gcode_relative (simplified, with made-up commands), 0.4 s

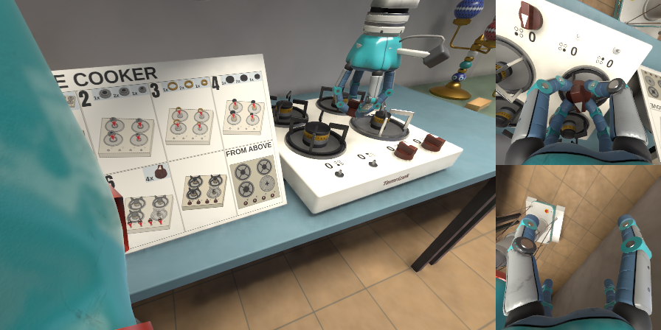R 304 -368 347, 1 1 -100, -49 -87 -1, 126, tips 0 -73 123, 72 0 123, 0 72 123, -72 0 123. L 552 254 166, -1 0 -100, -69 -73 0, 26, tips 0 20 121, 19 0 121, 0 -20 121, -20 0 121. Base. Head 52 38. Camera 130 68 338, 49 62 -61, 78 -62 0

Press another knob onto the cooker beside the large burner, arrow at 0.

T2 G91 G1 X2.6 Y-61.2 Z-44.5 A-0.2 B0.0 C-25.9 S11.2
